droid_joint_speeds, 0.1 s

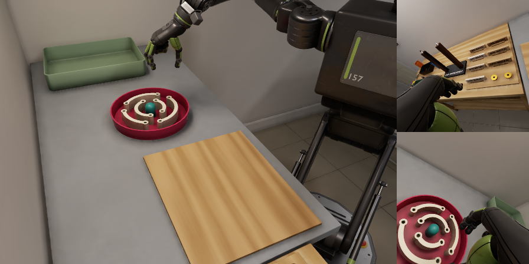R joints 77 128 -73 125 72 -66 52, 241 -576 172, 1 0 -100, 68 -74 0, 60, tips 15 10 125, 23 84 125, 6 84 125, -10 41 66, -22 39 59. L joints 117 49 -83 127 84 -93 78, 400 148 281, 0 1 -100, -100 0 0, 96, tips 15 12 123, 21 -106 124, 4 -106 125, -13 -107 122, -28 -104 102. Torso joints 354. Base. Camera 935 17 610, -66 -44 -62, -57 82 2

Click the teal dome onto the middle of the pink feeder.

done
